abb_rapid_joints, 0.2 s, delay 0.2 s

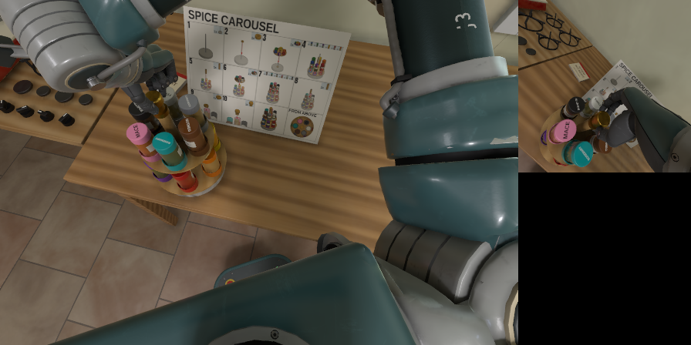R joints 114 12 -104 114 -105 90 -60, 458 75 294, -1 2 -100, 95 -31 -1, 26, tips 13 27 124, 23 70 125, 6 67 125, -10 40 60, -21 40 54. Torso joints 725. Base. Head -17 66. Camera 109 -20 643, 39 -12 -91, -30 -95 0
MoveAbsJ [113.7,12.0,-103.9,114.3,-104.6,89.8,-60.0], vmax, fine, tool0;
g_MoveTo 26.0;
Set_thumb [13.3,27.3,123.7];
Set_index [23.4,69.6,124.8];
Set_middle [5.7,67.1,124.7];
Set_ring [-9.8,39.8,59.5];
Set_little [-21.3,39.7,53.7];
Set_torso [725.4];
Set_base [0.0,0.0,0.0];
Set_head [-17.3,65.8];

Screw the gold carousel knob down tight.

MoveAbsJ [113.8,-1.1,-107.3,93.2,-80.3,105.9,-22.3], vmax, fine, tool0;
g_MoveTo 11.2;
Set_thumb [17.2,46.4,118.7];
Set_index [22.6,64.2,124.0];
Set_middle [6.1,59.5,121.9];
Set_ring [-9.9,40.8,57.2];
Set_little [-21.5,41.4,51.4];
Set_head [-17.1,65.8];
